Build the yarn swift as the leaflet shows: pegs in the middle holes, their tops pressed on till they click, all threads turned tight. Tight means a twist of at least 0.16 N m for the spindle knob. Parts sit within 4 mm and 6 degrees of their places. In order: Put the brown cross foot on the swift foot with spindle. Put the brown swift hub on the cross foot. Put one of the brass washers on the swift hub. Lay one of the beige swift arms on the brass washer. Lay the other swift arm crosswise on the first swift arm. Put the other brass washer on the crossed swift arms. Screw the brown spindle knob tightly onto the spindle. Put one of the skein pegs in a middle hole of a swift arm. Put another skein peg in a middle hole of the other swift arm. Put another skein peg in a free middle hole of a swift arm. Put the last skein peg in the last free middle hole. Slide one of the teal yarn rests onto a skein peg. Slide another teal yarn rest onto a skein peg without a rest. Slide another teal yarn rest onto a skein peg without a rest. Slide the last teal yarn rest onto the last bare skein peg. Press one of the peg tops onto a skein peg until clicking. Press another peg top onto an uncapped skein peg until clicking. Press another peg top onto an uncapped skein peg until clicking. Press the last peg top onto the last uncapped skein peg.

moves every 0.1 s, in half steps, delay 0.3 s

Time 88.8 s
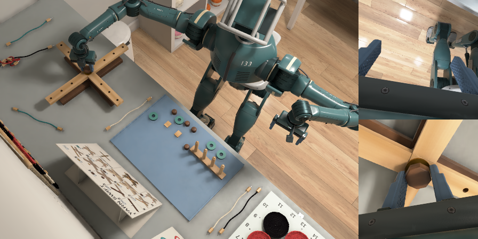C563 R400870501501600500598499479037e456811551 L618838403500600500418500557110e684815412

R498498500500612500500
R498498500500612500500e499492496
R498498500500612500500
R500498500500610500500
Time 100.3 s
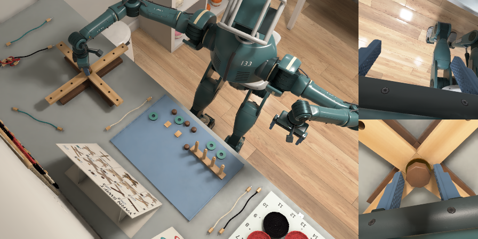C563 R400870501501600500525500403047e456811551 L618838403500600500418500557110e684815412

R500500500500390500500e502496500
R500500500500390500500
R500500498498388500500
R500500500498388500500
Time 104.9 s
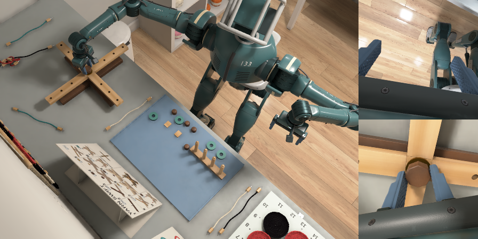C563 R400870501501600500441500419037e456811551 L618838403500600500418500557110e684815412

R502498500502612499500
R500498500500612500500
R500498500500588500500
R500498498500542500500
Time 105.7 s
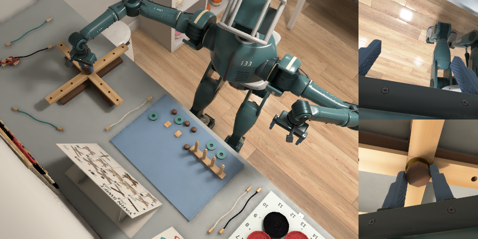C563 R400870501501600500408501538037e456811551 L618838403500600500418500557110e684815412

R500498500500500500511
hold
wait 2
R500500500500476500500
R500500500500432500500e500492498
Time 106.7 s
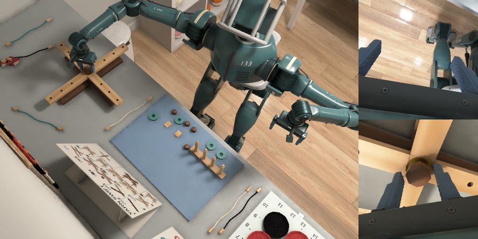C563 R400870501501600500401501516048e456810551 L618838403500600500418500557110e684815412

R500500500498392500500
R500500500498392500500
R500500500500392500500
R500500500500392500500e502496500
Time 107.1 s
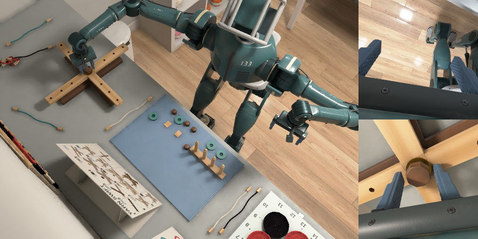C563 R400870501501600500427501432048e456811551 L618838403500600500418500557110e684815412

R500500500500392500500
R500500500498392501500
R500502500498392500500
R500500500500392500500
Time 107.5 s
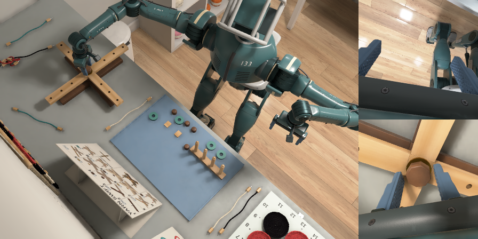C563 R400870501502600500489500401048e456811551 L618838403500600500418500557110e684815412

R500500498500392500500
R500500500498392500500e502494500
R500500502498394500500
R500498500500392502500
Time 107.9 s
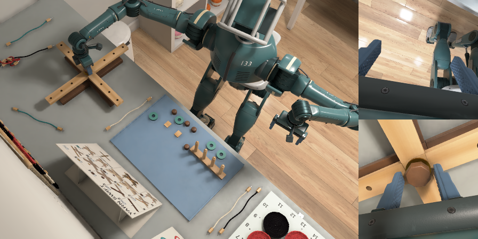C563 R400870501501600500564499423048e456811551 L618838403500600500418500557110e684815412

R500500500500392500500
R500500500500392500500
R500500500498392500500
R500500500500392500500
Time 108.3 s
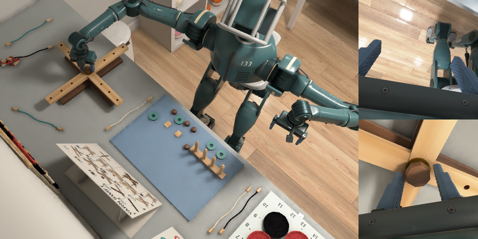C563 R400870501501600500600499494048e456811551 L618838403500600500418500557110e684815412

R500500500500392500500
R500500500500392500500e500492498
R500500500500414500500
R500498498500460500500
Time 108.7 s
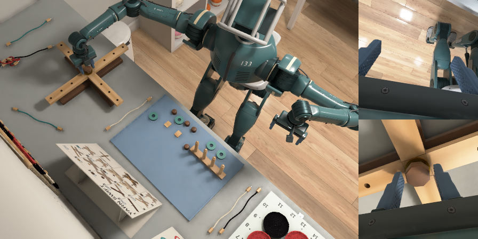C563 R400870501501600500573499568048e456812551 L618838403500600500418500557110e684815412

hold
hold
hold
hold
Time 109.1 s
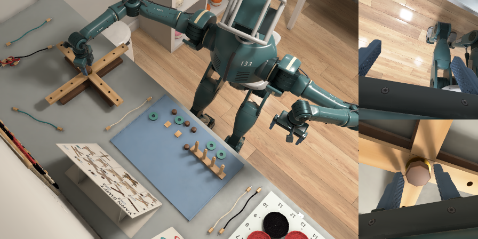C563 R400870501501600500523500597048e456811551 L618838403500600500418500557110e684815412

R500502500
hold
R500502500
hold
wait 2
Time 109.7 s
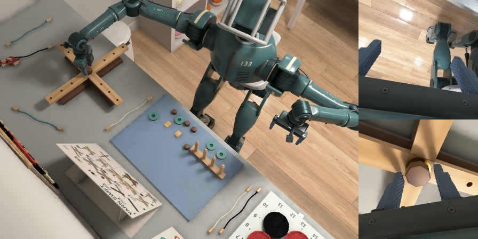C563 R400870501501600500523499597048e456811551 L618838403500600500418500557110e684815412

R500500500500500500478
hold
hold
hold
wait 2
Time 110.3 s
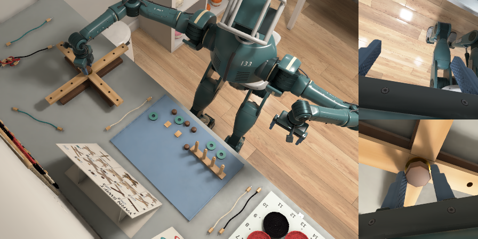C563 R400870501501600500523499597037e456811551 L618838403500600500418500557110e684815412

R500502500500508500500
R500506500500522500500
R500508500500546500500
R500508502500576500500
R500508502500596500500
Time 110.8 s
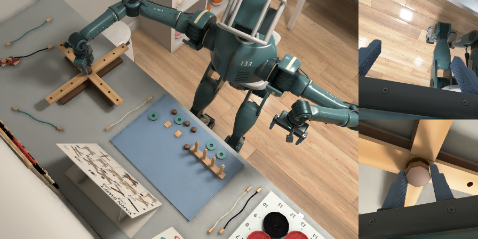C563 R400870501501600500526499597036e456811551 L618838403500600500418500557110e684815412

R500508502500604500500
R500508502500604500500
R500508502500604500500
R500508502500602500500
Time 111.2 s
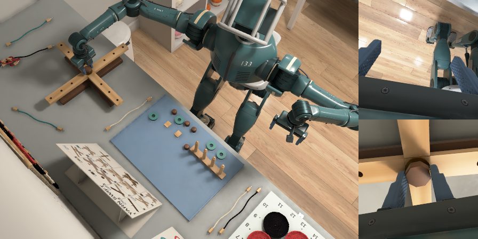C563 R400870501501600500569499572036e456811551 L618838403500600500418500557110e684815412

R500508502502602500500e502494500
R501508502502602500500
R501508502500602500500
R501508502500604498500
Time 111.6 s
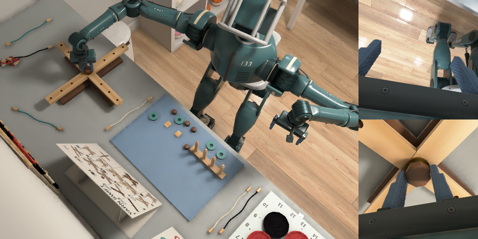C563 R400870501501600500600499495036e456811551 L618838403500600500418500557110e684815412

R501508502502602499500
R501506502502602499500
R502506500500602498500
R502506500500602498500e502494500
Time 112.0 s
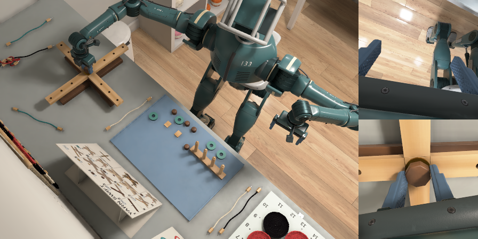C563 R400870501501600499575499434036e456811551 L618838403500600500418500557110e684815412

R502506500502602499500
R502506500502604499500
R502506500500602498500
R502506500500602498500
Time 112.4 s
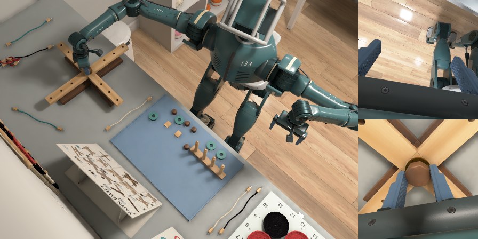C563 R400870501501600499510499400036e456811551 L618838403500600500418500557110e684815412

R502506500500602498500
R502506500500582498500
R502506499500542498500
hold
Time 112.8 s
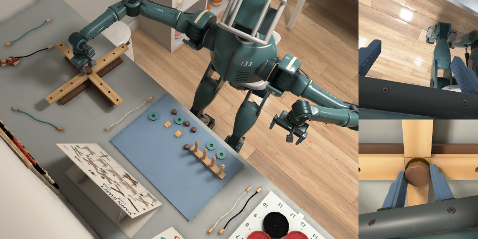C563 R400870501500600500438500421036e456811551 L618838403500600500418500557110e684815412

hold
R500506500500504498517
hold
hold
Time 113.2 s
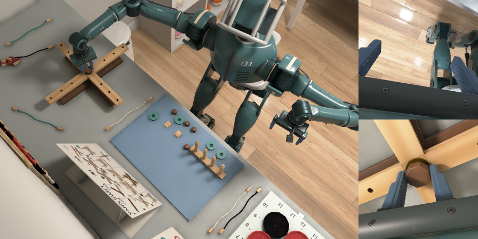C563 R400870501500600500415500448037e456811551 L618838403500600500418500557110e684815412

hold
R502494499500500500500
R513476491498498500500
R528456478496494499500
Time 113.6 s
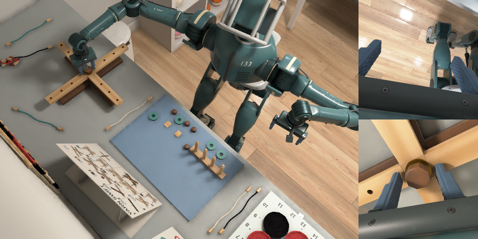C563 R400871501501600500414501449054e456811551 L618838403500600500418500557110e684815412

R554462458495490497500e506486510
R575480441493486494500e502494507
R585492433491484494500e503496505
R587498433491486494500e500498500
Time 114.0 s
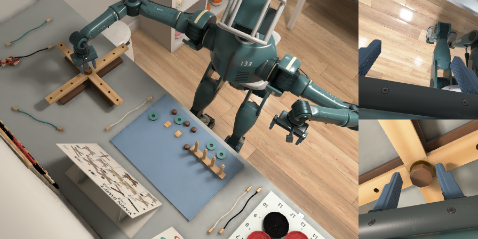C563 R403866499502600498415501447054e456811552 L618838403500600500418500557110e684815412

R588496431491486494500e498498493
R588498431492484492500e494492482
R588496431492484492500
R588496431492484492500
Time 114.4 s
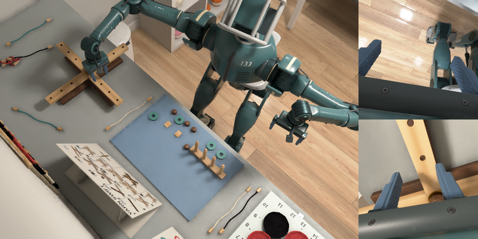C563 R422863484506600493422500437054e457809552 L618837403500600500418500557110e684815412

R587496433492484492500
R585496435492484492500
R588496431492484490500
R588496431492484490500e492478449
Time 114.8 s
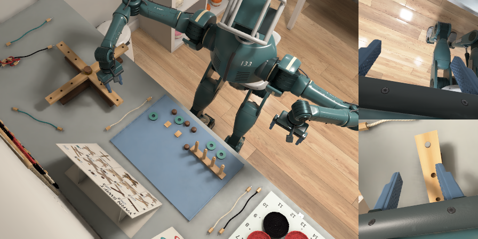C563 R439862470512599489429500429054e455807548 L618838403500600500418500557110e684815412

R587496433492484492500e495476445
R587496433492484492500
R587496433494484490500
R589496434494484490500
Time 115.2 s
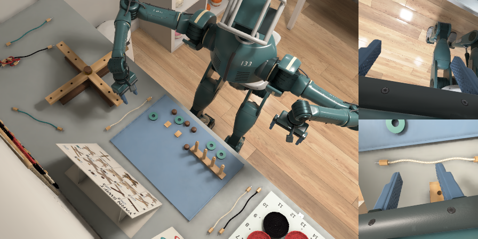C563 R458861456520597485438501422054e453804539 L618837403500600500418500557110e684815412

R587496435494484490500
R587494433494484490500
R587496433494486490500e513486423
R587496435494486490500e518488422
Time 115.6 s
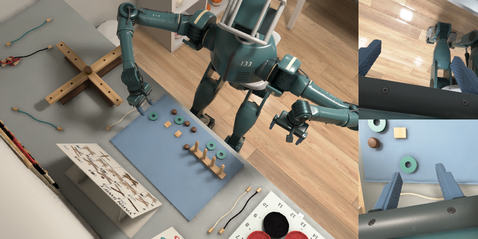C563 R477861441528595484448501415054e453800525 L618838403500600500418500557110e684815412

R587494435494484490500e520500422
R587496435494484490500e525504420
R587496435494486490500e528508421
R584494437494486490500e535508420
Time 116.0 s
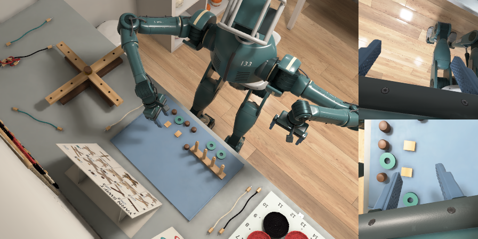C563 R496860427536592484458501409054e456798507 L618838403500600500418500557110e684815412

R574496444496486491500e534512432
R561498456498488493500
R535498476
R510498492
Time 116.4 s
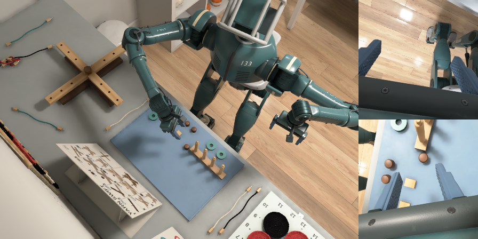C563 R515858413545588486469500405054e462799490 L618838403500600500418500557110e684815412

hold
hold
R512524495500500498480
R523548491
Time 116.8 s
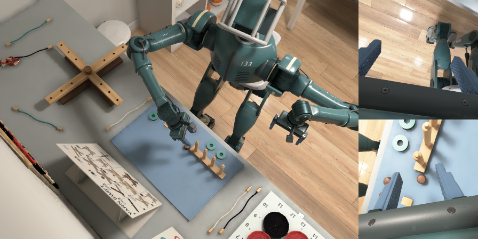C563 R523858407548587487474500403054e466801482 L618838403500600500418500557110e684815412

R530560489
R532560489
R533556492
R528550495
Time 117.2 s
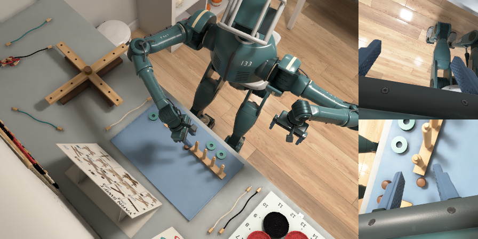C563 R526863406549586487474501403041e467803480 L618838403500600500418500557110e684815412

R516530496
hold
hold
hold
